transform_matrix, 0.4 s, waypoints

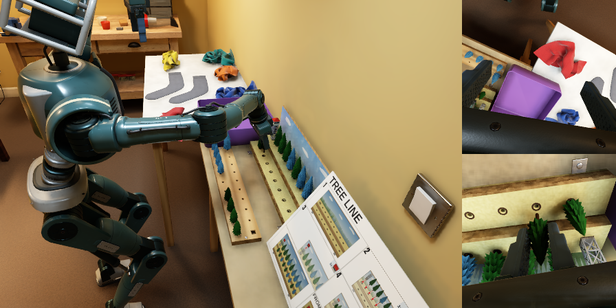R 637 -157 70, 30 -4 -95, 13 99 0, 23. L 269 103 446, 0 0 -100, 0 100 0, 110. Base. Camera 86 -974 758, 35 71 -61, 90 -42 3
right matrix: -0.944 0.129 0.305 0.637 0.123 0.992 -0.039 -0.157 -0.307 0.001 -0.952 0.070; gripper: 0.023
left matrix: -1.000 -0.001 0.000 0.269 -0.001 1.000 -0.002 0.103 0.000 -0.002 -1.000 0.446; gripper: 0.110
base: 0.000 0.000 0.000

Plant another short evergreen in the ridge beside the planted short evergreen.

right matrix: -0.943 0.131 0.306 0.637 0.125 0.991 -0.038 -0.156 -0.309 0.002 -0.951 0.055; gripper: 0.021
left matrix: -1.000 -0.002 0.000 0.270 -0.002 1.000 -0.002 0.103 0.000 -0.002 -1.000 0.446
